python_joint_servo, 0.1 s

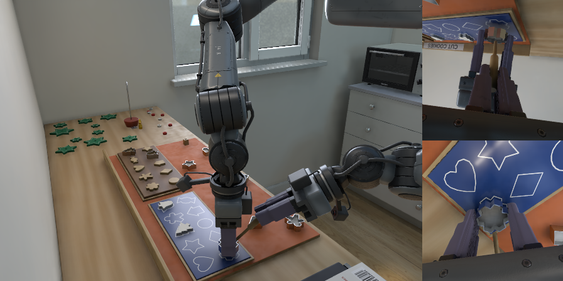R joints 68 -4 -111 56 -62 -8 3, 465 28 44, 0 0 -100, -52 -86 0, 41. L joints 44 41 -117 109 46 -35 49, 406 64 113, 74 -45 -50, 52 86 1, 11. Torso joints 769. Base. Camera 744 485 499, -44 -81 -39, -88 48 -3
right.servo_j([1.186, -0.075, -1.934, 0.973, -1.090, -0.139, 0.057])
right.gripper.move(0.041)
left.servo_j([0.772, 0.719, -2.049, 1.900, 0.798, -0.618, 0.855])
left.gripper.move(0.011)
torso.move(0.769)
base.move(0.000, 0.000, 0.000)

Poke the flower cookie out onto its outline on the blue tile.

right.servo_j([1.180, -0.078, -1.938, 0.965, -1.084, -0.140, 0.053])
right.gripper.move(0.031)
left.servo_j([0.783, 0.693, -2.060, 1.860, 0.787, -0.616, 0.888])
left.gripper.move(0.000)
torso.move(0.768)
